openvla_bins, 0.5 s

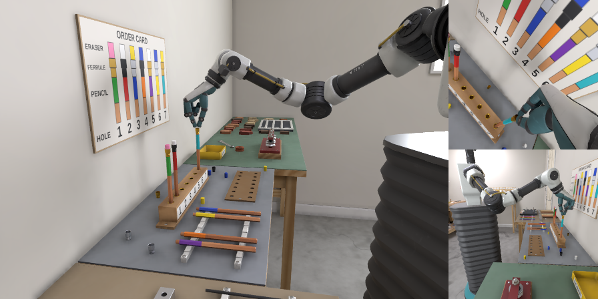R -92 -87 957, 1 96 26, -100 3 -7, 0, tips 15 39 125, 16 52 126, 6 44 74, -9 40 66, -21 39 60. Base. Camera 1254, -1 -97 -26

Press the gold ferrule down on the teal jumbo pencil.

131 149 132 128 128 128 0 129 133 126 129 122 126 128 128 125 128 128 124 128 128 126 128 128 128
